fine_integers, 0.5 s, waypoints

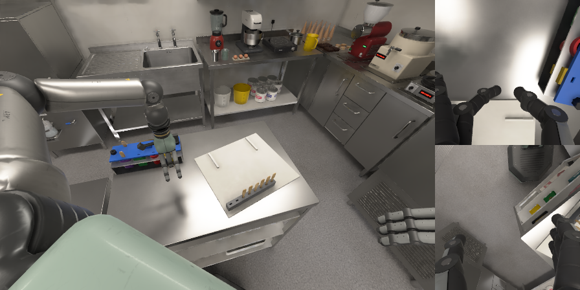R 378 -304 368, 0 0 -100, 0 100 0, 126, tips 0 -75 145, 23 74 147, 0 74 147, -23 74 147. L 444 408 165, -7 -4 -100, 70 71 -8, 19, tips 0 19 145, 23 -98 133, 0 -17 147, -23 -103 129. Base. Head 25 47. Camera 126 35 750, 61 29 -74, 43 -90 0
37755,-30372,36752,-10,-31407,11,12610,0,-7531,14509,2303,7364,14674,0,7364,14674,-2303,7364,14674,44425,40805,16530,-11750,-28615,1032,1851,0,1890,14515,2303,-9763,13349,0,-1731,14724,-2303,-10267,12898,0,0,0,4430,8240

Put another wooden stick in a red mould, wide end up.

37763,-30461,36680,-11,-31405,-22,12610,0,-7528,14510,2303,7360,14675,0,7360,14675,-2303,7360,14675,47280,20375,16445,-10387,-29245,998,1836,0,1905,14512,2303,-10193,12925,0,-1743,14720,-2303,-10252,12937,7,-6,2,4411,8240
